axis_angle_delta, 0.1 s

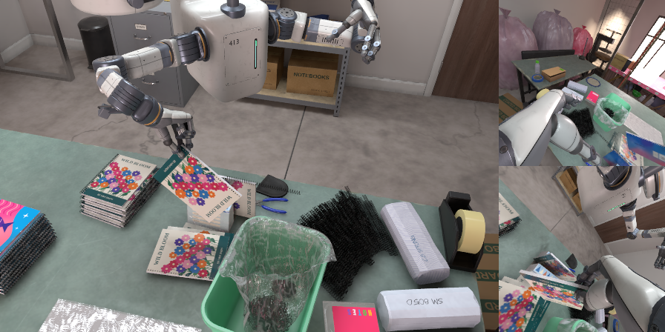R 413 -351 307, 36 17 -92, -60 80 -9, 1, tips 15 38 124, 24 54 124, 6 56 125, -10 43 56, -22 42 51. L 433 127 483, 13 -79 -60, -98 -18 3, 96, tips 15 12 123, 21 -106 124, 4 -106 125, -13 -107 122, -28 -104 102. Camera 1192 -614 977, -64 38 -66, 50 86 0

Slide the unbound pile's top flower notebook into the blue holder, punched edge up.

right position: -0.3 0.7 -0.2; rotation: 0.75 -0.09 0.66 9.1; gripper: 0.0; thumb: 0.0 1.8 -0.7; index: -0.2 -0.8 -0.3; middle: -0.1 -0.7 -0.3; ring: 0.0 0.0 0.0; little: 0.0 0.0 0.0
left position: 0.0 0.0 0.0
